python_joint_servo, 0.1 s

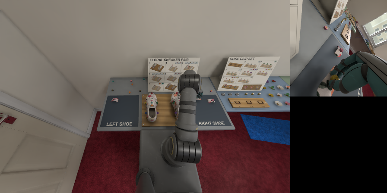R joints 6 57 -19 80 -35 54 101, 472 -275 850, -19 -6 -98, -15 -98 9, 11, tips 12 26 105, 20 47 105, 5 50 105. Torso joints 576. Base. Head 0 56. Camera 11 158 1536, 56 0 -83, 0 -100 0
arm.servo_j([0.099, 0.989, -0.340, 1.393, -0.604, 0.935, 1.767])
arm.gripper.move(0.011)
arm.move_thumb(0.012, 0.026, 0.105)
arm.move_index(0.020, 0.047, 0.105)
arm.move_middle(0.005, 0.050, 0.105)
torso.move(0.576)
base.move(0.000, 0.000, 0.000)
head.move(0.000, 0.978)

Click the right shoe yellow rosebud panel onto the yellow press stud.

arm.servo_j([0.169, 0.912, -0.258, 1.386, -0.519, 1.079, 1.543])
arm.gripper.move(0.000)
arm.move_thumb(0.013, 0.037, 0.101)
arm.move_index(0.018, 0.041, 0.103)
arm.move_middle(0.005, 0.045, 0.103)
